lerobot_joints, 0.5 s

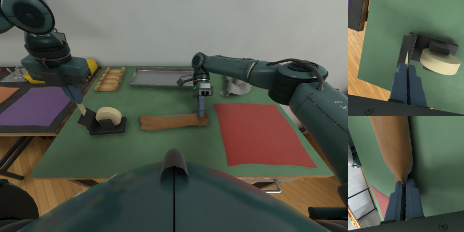R joints 85 14 -102 54 125 -113 -50, 437 -109 842, -73 0 -68, 68 6 -73, 4. L joints 129 58 -116 117 105 -97 59, 384 290 976, -1 18 -98, 10 -98 -18, 1. Torso joints 303. Base. Head 0 50. Camera 106 0 1227, 64 0 -77, 0 -100 0
{"right_j1.pos": 85.4, "right_j2.pos": 13.7, "right_j3.pos": -101.8, "right_j4.pos": 54.2, "right_j5.pos": 125.1, "right_j6.pos": -112.9, "right_j7.pos": -49.9, "right_grip.pos": 3, "left_j1.pos": 128.6, "left_j2.pos": 58.5, "left_j3.pos": -116.0, "left_j4.pos": 117.1, "left_j5.pos": 105.0, "left_j6.pos": -97.1, "left_j7.pos": 59.2, "left_grip.pos": 1, "t1.pos": 303.1, "forward.pos": 0.0, "left.pos": 0.0, "turn_left.pos": 0.0, "pan.pos": 0.1, "tilt.pos": 50.0}

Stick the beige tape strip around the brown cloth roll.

{"right_j1.pos": 85.2, "right_j2.pos": 13.4, "right_j3.pos": -101.8, "right_j4.pos": 53.5, "right_j5.pos": 125.2, "right_j6.pos": -113.4, "right_j7.pos": -50.1, "right_grip.pos": 13, "left_j1.pos": 129.1, "left_j2.pos": 57.9, "left_j3.pos": -114.8, "left_j4.pos": 116.6, "left_j5.pos": 106.2, "left_j6.pos": -97.7, "left_j7.pos": 57.0, "left_grip.pos": 0, "t1.pos": 303.1, "forward.pos": -0.1, "left.pos": 0.0, "turn_left.pos": 0.0, "pan.pos": 0.2, "tilt.pos": 49.9}
